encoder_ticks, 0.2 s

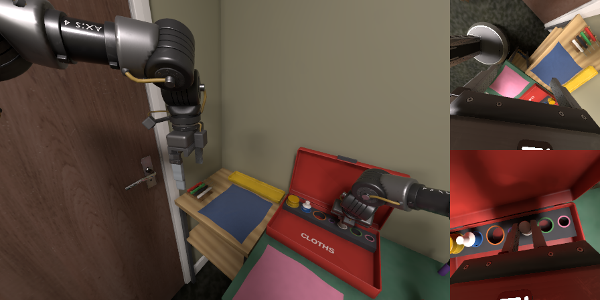R joints 97 31 -115 81 -61 -25 -15, 702 -341 74, 52 -25 -82, -43 -90 0, 24. L joints 144 20 -123 102 -69 47 75, 484 191 363, 0 0 -100, 100 0 0, 110. Torso joints 686. Base. Camera 139 20 612, 87 20 -45, 22 -98 0
3146,2401,738,2975,1356,1761,1879,24,3691,2277,645,3207,1259,2583,2905,110,686,0,0,2048

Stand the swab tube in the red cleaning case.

3146,2401,738,2974,1357,1761,1879,39,3691,2276,645,3207,1259,2583,2905,110,686,0,0,2048
